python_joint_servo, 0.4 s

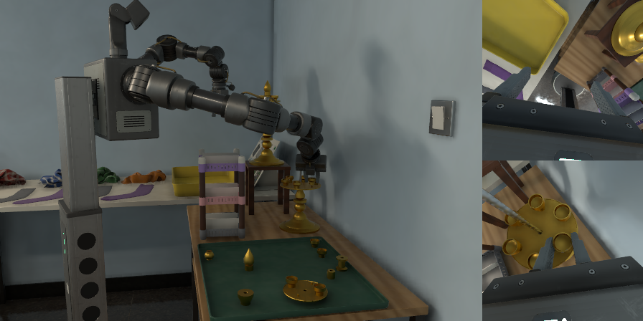R joints 69 48 -79 71 -45 6 64, 684 -341 214, 46 45 -76, 70 -71 0, 31. L joints 124 22 -125 84 -72 33 149, 587 243 438, 0 0 -100, 0 -100 0, 110. Torso joints 845. Base. Camera -354 -1553 545, 50 85 -16, 86 -51 0
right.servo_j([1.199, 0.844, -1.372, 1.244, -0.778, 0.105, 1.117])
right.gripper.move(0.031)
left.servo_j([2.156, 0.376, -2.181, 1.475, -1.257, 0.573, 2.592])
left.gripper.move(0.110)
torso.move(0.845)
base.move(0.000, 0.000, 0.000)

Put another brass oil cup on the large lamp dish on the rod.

right.servo_j([1.189, 0.840, -1.373, 1.236, -0.768, 0.106, 1.110])
right.gripper.move(0.000)
left.servo_j([2.156, 0.376, -2.181, 1.475, -1.257, 0.573, 2.593])
